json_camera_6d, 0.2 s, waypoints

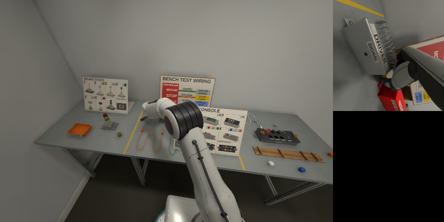R 6 47 998, 57 55 62, -11 -69 72, 11, tips 21 42 176, 22 87 179, 9 61 105, -14 57 94, -31 56 85. Base. Head 8 41. Camera 1578, 0 -75 -66
{"arm": {"position": [0.006, 0.047, 0.998], "rotation": [-0.817, 0.474, 0.327, -0.112, -0.688, 0.717], "gripper": 0.011, "thumb": [0.021, 0.042, 0.176], "index": [0.022, 0.087, 0.179], "middle": [0.009, 0.061, 0.105], "ring": [-0.014, 0.057, 0.094], "little": [-0.031, 0.056, 0.085]}, "base": [0.000, 0.000, 0.000], "head": [0.141, 0.715]}

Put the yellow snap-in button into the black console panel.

{"arm": {"position": [0.006, 0.047, 0.998], "rotation": [-0.817, 0.474, 0.327, -0.112, -0.688, 0.717], "gripper": 0.005, "thumb": [0.021, 0.045, 0.176], "index": [0.022, 0.081, 0.179], "middle": [0.009, 0.062, 0.105], "ring": [-0.015, 0.057, 0.094], "little": [-0.030, 0.055, 0.084]}, "base": [0.000, 0.000, 0.000], "head": [0.139, 0.715]}
